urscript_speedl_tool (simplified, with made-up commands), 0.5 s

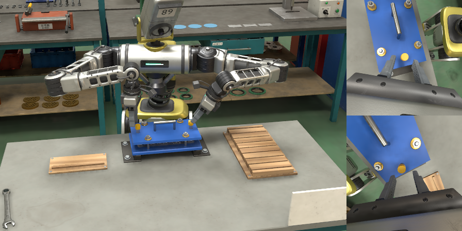R -152 860 1643, 0 100 0, -12 0 -99, 44. L 94 859 1674, -52 83 18, 25 -5 97, 44. Base. Camera 1002, 0 45 89, 100 -1 0

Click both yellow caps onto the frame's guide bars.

right: speedl(in_tool([-0.194, 0.042, -0.033, 0.01, -0.01, 0.18]), a=5)
right: rq_move(153)
left: speedl(in_tool([-0.146, -0.032, -0.140, 0.21, -0.67, -0.70]), a=5)
left: rq_move(154)
set_base([0.000, 0.000, 0.000])
